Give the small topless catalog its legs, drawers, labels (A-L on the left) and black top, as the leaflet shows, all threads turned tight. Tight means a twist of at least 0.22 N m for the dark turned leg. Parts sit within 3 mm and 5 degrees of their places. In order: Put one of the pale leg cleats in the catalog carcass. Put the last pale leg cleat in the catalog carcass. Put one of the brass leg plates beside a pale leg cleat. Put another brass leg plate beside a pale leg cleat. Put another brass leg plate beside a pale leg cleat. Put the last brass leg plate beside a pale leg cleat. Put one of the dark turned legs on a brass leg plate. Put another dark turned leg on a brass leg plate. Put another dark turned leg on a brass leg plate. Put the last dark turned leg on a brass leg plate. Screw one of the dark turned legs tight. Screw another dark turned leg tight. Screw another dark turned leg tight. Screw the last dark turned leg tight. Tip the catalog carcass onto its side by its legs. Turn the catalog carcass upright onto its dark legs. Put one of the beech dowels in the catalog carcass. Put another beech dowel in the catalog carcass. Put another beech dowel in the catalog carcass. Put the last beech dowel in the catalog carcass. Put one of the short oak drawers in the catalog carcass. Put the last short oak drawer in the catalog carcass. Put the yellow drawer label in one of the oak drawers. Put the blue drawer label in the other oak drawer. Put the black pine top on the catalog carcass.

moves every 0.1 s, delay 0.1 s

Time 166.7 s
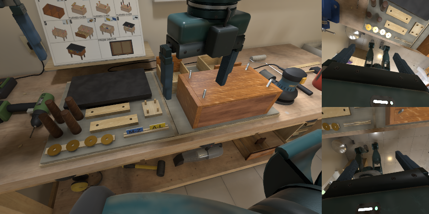C545 R522545312500600501593499537110e595504315 L436532311500600499593501537110e396494249 E479544

hold
R500497500 L500497500
R500491500e500491500 L500491500e500491500
R500483500e500482500 L500482500e500482500
R500476500e500477500 L500476500e500477500
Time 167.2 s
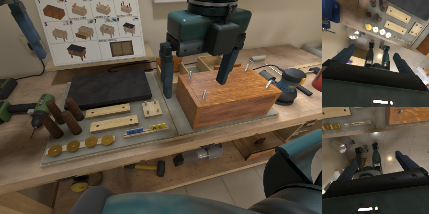C545 R522544312500600501593499537110e595505315 L436532311500600499593501537110e397495249 E479544

R500474500e499477500 L500474500e501477500
R500475500e499478500 L500475500e501477500
R500478500e500478500 L500478500e500478500
R500480500e500478500 L500480500e500479500
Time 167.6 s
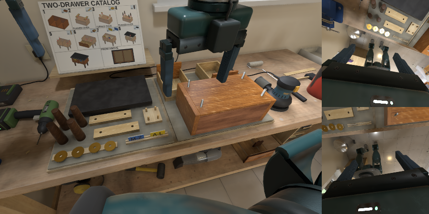C545 R522543312500600501593499537110e595505315 L436531311500600499593501537110e397495249 E479544

R500483500e501480500 L500484500e499481500
R500490500e501487501 L500491500e498486500
Re501495501
hold
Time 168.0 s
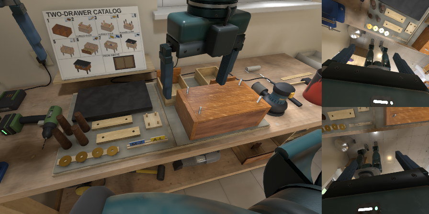C545 R522544312500600501593499537110e595504315 L436532311500600500593501537110e396494249 E479544

hold
hold
hold
R500500500 B500499499
B501496497
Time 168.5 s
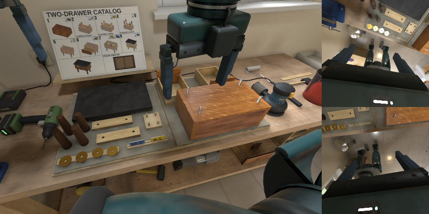C545 R522545312500600501593500537110e595504315 L436533311500600499593501537110e396494249 E479544

B502492495
B503488492
B504484489
B504480487
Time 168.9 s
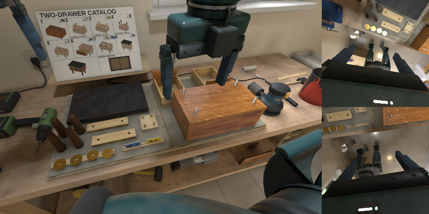C545 R522545312500600501593499537110e595504315 L436533311500600500593500537110e397494249 E479544

B505477485
B506474482
B507471480
B507469479
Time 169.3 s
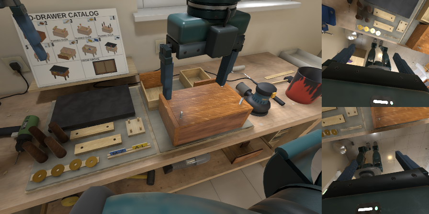C545 R522545312500600501593499537110e593504315 L436533311500600500593500537110e395494248 E479544

B507467477
B507464476
B508462475
B508462474
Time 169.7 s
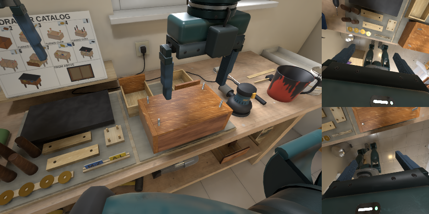C545 R522545312500600501593499537110e593504314 L436533311500600499593500537110e395494247 E479544

B508461473
B508461473
B509460474
B509461474
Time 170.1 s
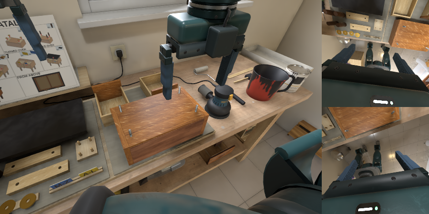C545 R522545312500600501593499537110e593504314 L436533311500600499593501537110e394494247 E479544

B508462474
B508463474
B508464476
B507466477
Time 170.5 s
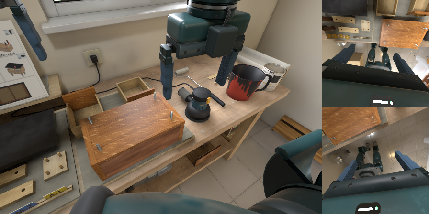C545 R522545312500600501593499537110e593504314 L436533311500600499593501537110e395494247 E479544

B506469479
B506471480
B506474482
B506477485
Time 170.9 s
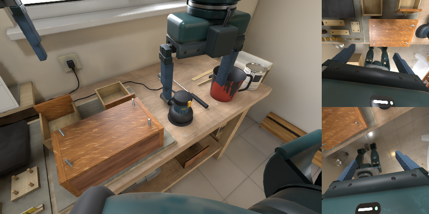C545 R522545312500600501593500537110e593504315 L436533311500600499593501537110e395494248 E479544

B505481487
B503484489
B502488492
B502492495
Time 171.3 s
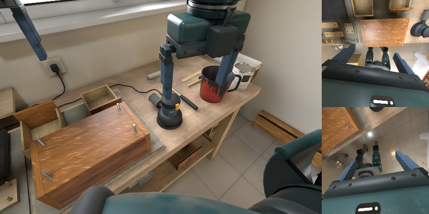C545 R522545312500600501593500537110e594504315 L436533311500600499593501537110e396494249 E479544

B501496497
hold
hold
hold
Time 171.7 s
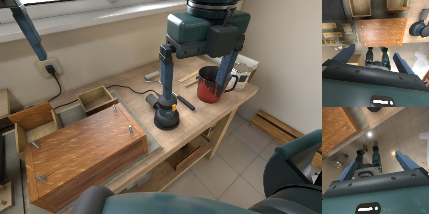C545 R522545312500600501593500537110e595504315 L436533311500600499593501537110e397494249 E479544

hold
hold
E508500
E531500
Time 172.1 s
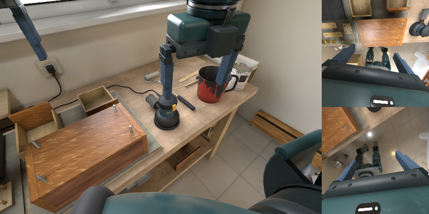C545 R522545312500600501593499537110e595504315 L436533311500600499593501537110e396494249 E479544

E564501
E597501
E621502
E629502
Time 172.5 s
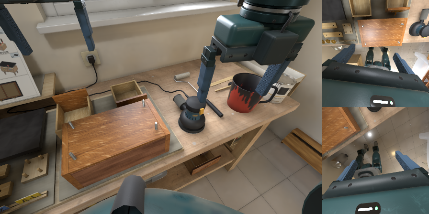C545 R543545304500600501600499510110e615504287 L460532327499600500599501510110e406494278 E495545

E620502
E595501
E559501
hold
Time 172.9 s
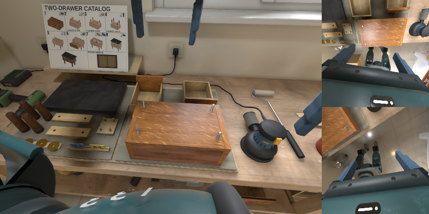C545 R573545278501600500593499462110e628504229 L510532337499600500593501462110e439494319 E522545

hold
hold
hold
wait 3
L501500499499500499500
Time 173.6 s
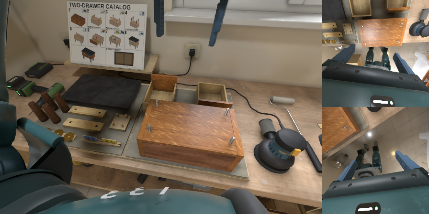C546 R576545273501600500590499456110e628504221 L517532336499600500590501456110e445494323 E526545

L503501497498499498500
L506502495496497495500
L509502491494495493500
L512501488491494491500
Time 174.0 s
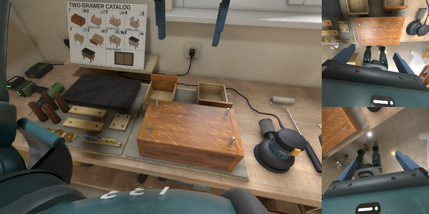C546 R576545273501600500590499456110e628504221 L518533335503600497591496458110e445495324 E526545

L516500485488493488500e493505502
L519497482485490486500
L520493479483488485500
L522488477479486484500e488511504
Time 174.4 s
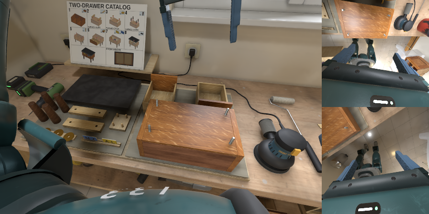C546 R576545273501600500590499456110e628504221 L526532328523595479592472474110e442497325 E526545

L523482478475484483500e486512503
L523475479471482482500e484514503
L522468481467480483500e483516504
L520460486463478484500e482516503
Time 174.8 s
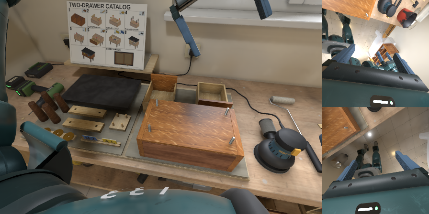C546 R576544273501600500590500456110e628504221 L536523318553573457583447513110e436502327 E526545

L516454494459477485500e481518502
L511448503455477486500e480519501
L506445514450477487500e480519500
L500446526446478488500
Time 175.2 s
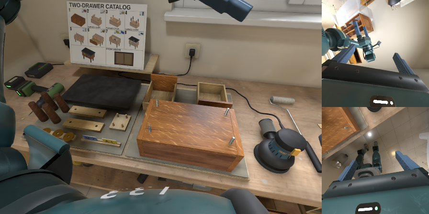C546 R576545273501600500590499456110e628504221 L542503317581527448558458570110e429510327 E526545

L493449538443479489500
L486456549440480490500
L479466559437481491500
L473479566435483491500
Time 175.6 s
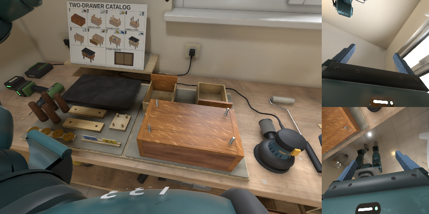C546 R576545273501600500590500456110e628504221 L539484331594483470533516593110e420518326 E526545

L467495569434484490500
L463512569433485490500
L460528565432486490500
L458543557433487490500
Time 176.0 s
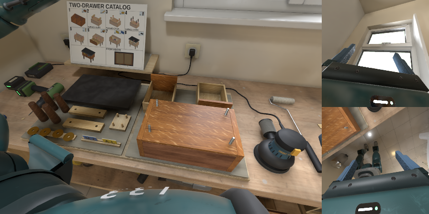C546 R576545273501600500590500456110e628504221 L524482363590467528523591535110e410526322 E526545

L457557545434486490500
L457567532435485491500e480515484
L457573518438484492500e481514483
L455576506442483494500e482509481
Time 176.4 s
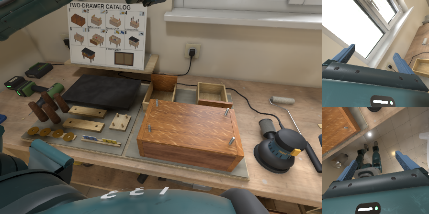C546 R576545273501600500590500456110e628504221 L506507380577502563538579452110e401532315 E526545

L451575497446481497500e482508480
L446571491451479501500
L441566487457477504500
L438560483462476506500
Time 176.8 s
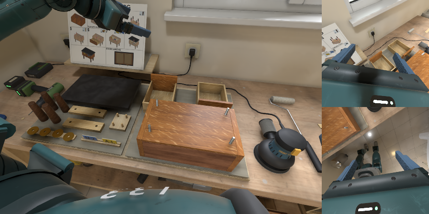C546 R576544273501600500590500456110e628504221 L484538379559550564560526424110e393535306 E526545

L437553479466477507500
L439545474469478508500
L442538471471478509500
L446530468474479509500e492498482
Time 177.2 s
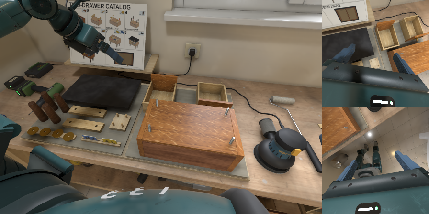C546 R576544273501600500590499456110e628504221 L458560369533582546582499443110e387537296 E526545

Re500498500 L451523467477481509500e492495482
L457518467480484508500
L463514469482486508500
L468508472484487507500
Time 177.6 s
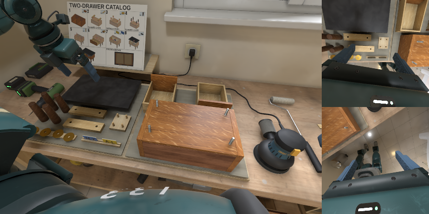C546 R576545273501600500590499456110e628504221 L438570354513597522595494468110e383536288 E526545

L473505475486489507500
L478503478489491506500
L483502482492493504500
L488501487494495503500
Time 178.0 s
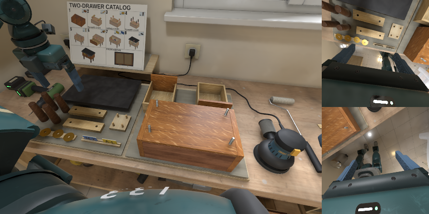C546 R576545273501600500590499456110e628504221 L428572345503600507598498483110e382535283 E526545

L493501492496497502500
hold
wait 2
R499500500
R497501500500500502500
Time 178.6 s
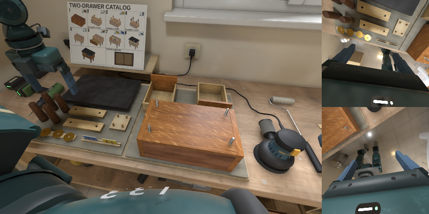C546 R576545273501600500590499456110e628504221 L425572341500600501599500488110e381535282 E526545

R493503501499500505500
R487504501499501508500
R482505501498502510500
R477505502498502513500e500502502
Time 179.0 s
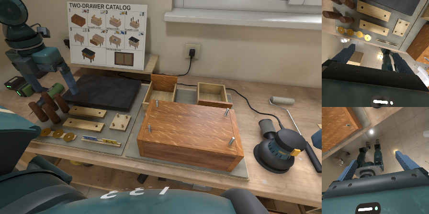C546 R573546274494600499590505456110e628505222 L425572341500600501599500488110e381535282 E526545

R472504503497503517500e500502502
R467502503497505520500e501504502
R464501504496507522500e502507504
R462498506495508524500e502507505
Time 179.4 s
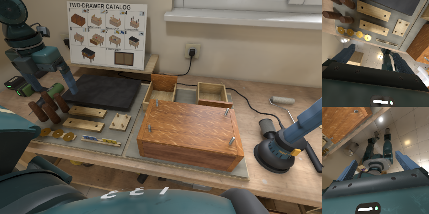C546 R561547275471596496584523451110e628506223 L425572341500600501599500488110e381535282 E526545

R460493509494511527500e503509505
R460489513493514528500e503509505
R462485517491516530500e503510506
R466481523490519531500e502510506
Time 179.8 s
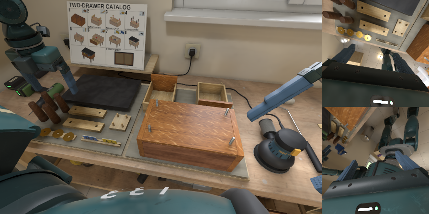C546 R544545278437578496562546437110e629509226 L425572341500600501599500488110e381535282 E526545

R472479530488523531500e502511506
R479479537486526530500e503512506
R488480544484529530500e503513506
R499482551480532530500e502513506
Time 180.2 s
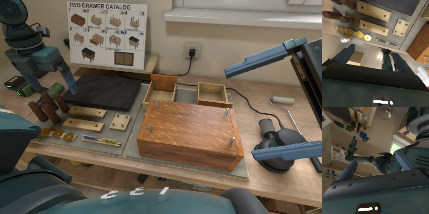C546 R532537290410543510516551415110e630513228 L425572341500600501599500488110e381535282 E526545

R510483557475535530500e502512505
R521482560469537533500e502511504
R533482561463538537500 Le500497499
R543485558459539541500
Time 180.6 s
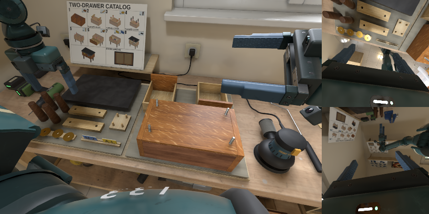C546 R534529313412512546455511411110e631518231 L425572341500600501599500488110e381535282 E526545

R551492552457539544500 L500500500499500500500
R555502543457538546500
R556513533458537546500
R554523521460536544500
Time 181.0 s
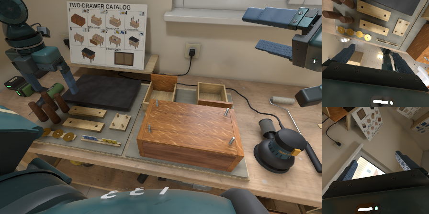C546 R551525334439506579435439454110e632520231 L425572341500600500599500488110e381534282 E526545

R550530510462535542500
R543536499463534540500
R535539490465533537500
R528539481466532533500e501505500
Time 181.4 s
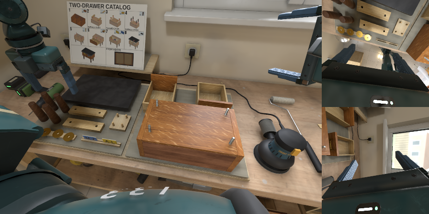C546 R575537341477535591494406534110e632521231 L425572341500600500599500488110e381534282 E526545

R520536474468530529500e501505500
R514533470470528526500e500503501
R509528468471525522500e500501501
R505523467473522519500e500501500
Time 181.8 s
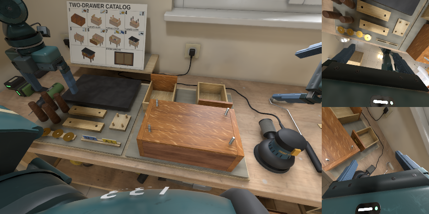C546 R585553332490568573553442562110e633523230 L425572341500600500599500488110e381534282 E526545

R501519467476520515500e500500500
R499514469479518512500e500500500
R498510472481514510500e500501501
R499507476484511508500e500502501
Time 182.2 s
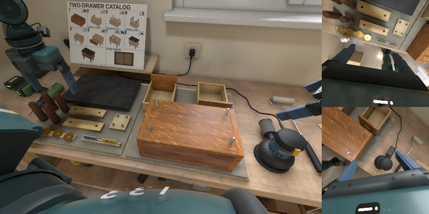C546 R586561318489588547581480555110e633524230 L425572341500600500599500488110e381534282 E526545

R499505481487509505500
R498503486491507503500
R498501491494504502500
hold
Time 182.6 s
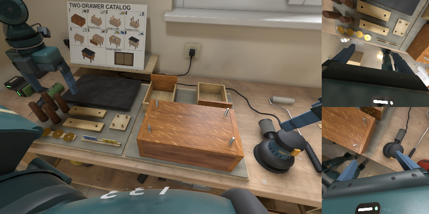C546 R585564310486594531589498545110e633524230 L425572341500600500599500488110e381534282 E526545

hold
R501500501500500500460 L500501500500499500460
R506499503500500500460 L499507501500493500460
R513498507500500500460 L498515503500486501460
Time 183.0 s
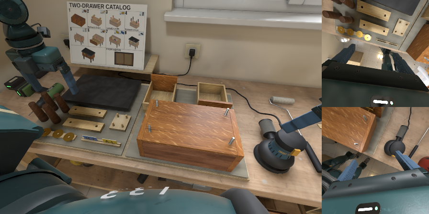C546 R585564309486595529590500544110e633524230 L425572341500600500599500488107e381534282 E526545

R523496513500500500460 L497524504500478501460
R532494517500500500460 L497530506501472501462
R537492520500500500462 L496532506501469500500
R539492521 L496533506501468500500
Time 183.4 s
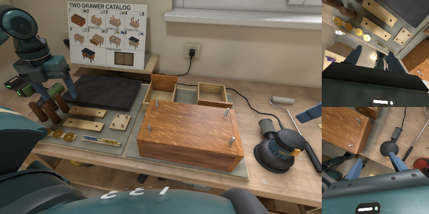C546 R592563312486595528590500544078e633525231 L424580342500600500599500512075e381533281 E526545

R533494518 L496533507500468501500
R526495514 L497533507500469501500
R516497509 L497533506501469500500
R508498504 L497533506501469500500
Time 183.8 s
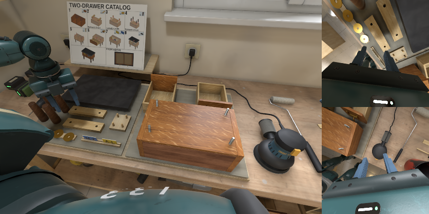C546 R608560321486595528590500544045e632525234 L422596345499600500580501560051e381533283 E526545

L496532506501469501500
L496532506501469501500
L497531506501471500500
L498527505500474500500
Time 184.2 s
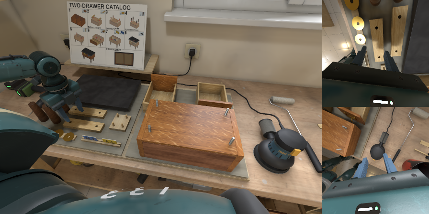C546 R611559322486595528590500544045e632525235 L421610348499600500545500590051e383534287 E526545

R500500500 L498517503500483500500
L499508502501491500500
L500503500
L500502500500499500500
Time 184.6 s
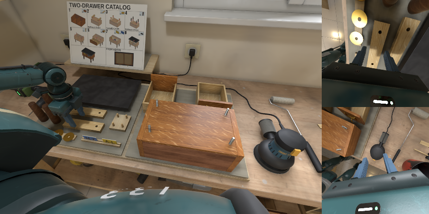C546 R611559322486595529590500544045e632525235 L420618350499600500519500598051e384535290 E526545

hold
hold
hold
L501506501
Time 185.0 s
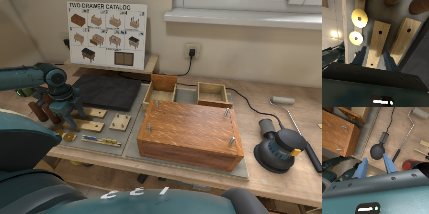C546 R611559322486595529590500544045e632525235 L420619350499600500518500598051e384535290 E526545

L502513503
L502517503
L501516501
L500513499
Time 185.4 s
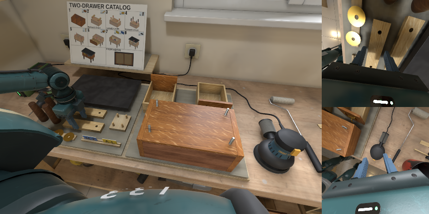C546 R611559322486595529590500544045e632525235 L421623351499600500518500598051e385537292 E526545

L499509500
L500504501501499499500
hold
L500500499500500500500
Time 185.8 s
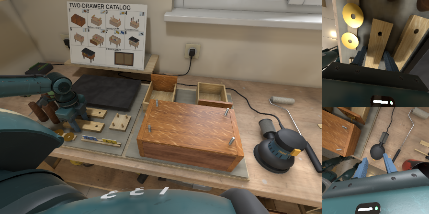C546 R611559322486595529590500544045e632525235 L421627351500600501518499598051e385538294 E526545

L500500499500500500460
L500500500500500500460
L500501500500500500460
L500501500500500500460
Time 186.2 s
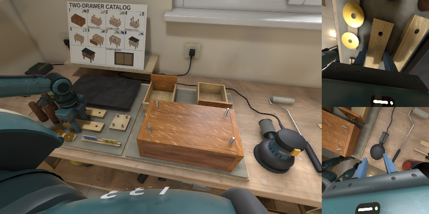C546 R611559322486595529590500544045e632525235 L421627350500600501517499598042e385537293 E526545

L500501500500500500490
L500501500500500500490
L500501500500500500490
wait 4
L500492500
L500481500
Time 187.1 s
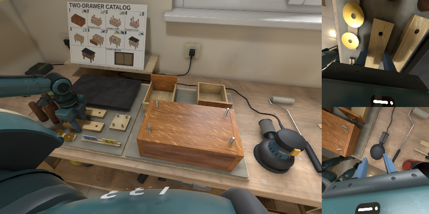C546 R611559322486595529590500544045e632525235 L421627350500600501517499598041e385537293 E526545

L501465501
L503455500500501500500e494497488
L507455499500502500500
L513461498499504500500
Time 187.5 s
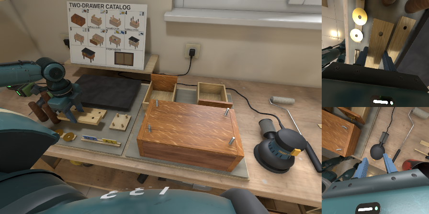C546 R611559322486595528590500544045e632525235 L422611350500600501518499598041e384535289 E526545

L521466497499507500500
L530469496500510500500
L537474494500512500500
L543479494500513500500
